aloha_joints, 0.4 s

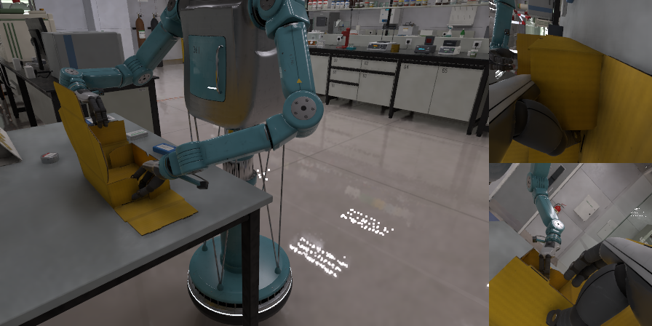R joints 29 37 -27 86 107 -74 -78, 429 -148 950, 0 50 -87, 0 87 50, 47, tips 15 16 125, 21 78 126, 4 78 125. L joints 19 36 -46 88 96 -29 -115, 447 108 818, 61 -27 -74, 16 96 -22, 0, tips 11 -42 123, 20 -53 126, 4 -54 125. Torso joints 384. Base. Camera 720 873 1247, -60 -69 -41, -75 66 -1
[0.335, 0.626, -0.797, 1.539, 1.674, -0.513, -2.004, 0.00, 0.011, -0.042, 0.123, 0.020, -0.053, 0.126, 0.004, -0.054, 0.125, 0.508, 0.639, -0.480, 1.504, 1.867, -1.291, -1.362, 0.49, 0.015, 0.016, 0.125, 0.021, 0.078, 0.126, 0.004, 0.078, 0.125, 0.384, 0.000, 0.000, 0.000]

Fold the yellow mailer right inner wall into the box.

[0.323, 0.606, -0.789, 1.508, 1.696, -0.517, -2.069, 0.00, 0.019, -0.069, 0.110, 0.019, -0.029, 0.114, 0.005, -0.044, 0.120, 0.533, 0.526, -0.558, 1.543, 1.755, -1.195, -1.264, 0.47, 0.016, 0.018, 0.124, 0.021, 0.078, 0.126, 0.004, 0.078, 0.125, 0.383, 0.000, 0.000, 0.000]
